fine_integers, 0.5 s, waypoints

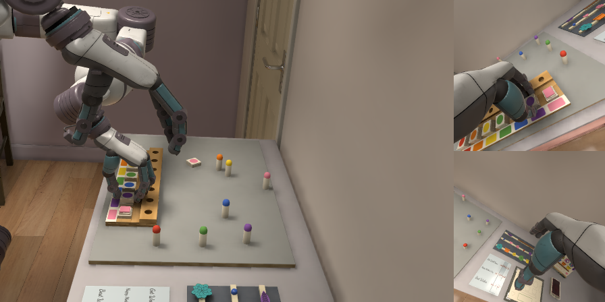R 616 -560 389, 0 0 -100, 100 0 0, 119, tips 21 -14 152, 30 130 154, 6 130 155. L 576 -173 54, 0 0 -100, -100 2 0, 28, tips 21 -32 153, 34 -81 155, 9 -80 155. Base. Camera 691 -1271 722, 10 89 -44, 99 -7 8
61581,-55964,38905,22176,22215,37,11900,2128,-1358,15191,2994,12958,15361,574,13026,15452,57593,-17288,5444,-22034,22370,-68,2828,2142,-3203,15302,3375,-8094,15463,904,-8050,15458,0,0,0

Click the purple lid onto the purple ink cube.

61665,-55924,38865,22220,22210,-1,11900,2125,-1353,15192,2996,12954,15362,572,13023,15453,57604,-17267,4764,-22047,22380,-34,1163,2456,-6907,13951,3124,-6180,14806,762,-6187,14649,9,2,3
